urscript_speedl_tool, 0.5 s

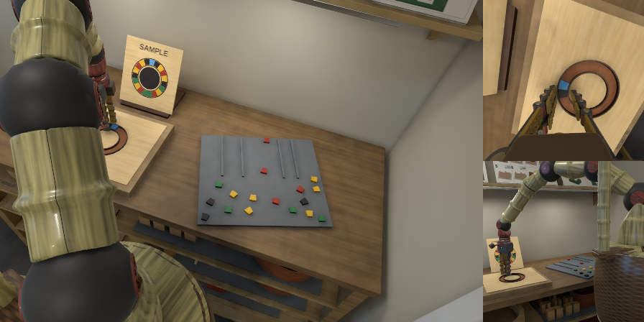R -369 825 823, -1 100 0, 3 0 -100, 32. Base. Camera 1768, 9 76 64, 99 -11 0

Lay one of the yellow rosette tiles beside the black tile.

speedl(in_tool([0.131, 0.085, -0.022, 0.00, 0.00, -0.17]), a=5)
rq_move(193)
set_base([0.000, 0.000, 0.000])
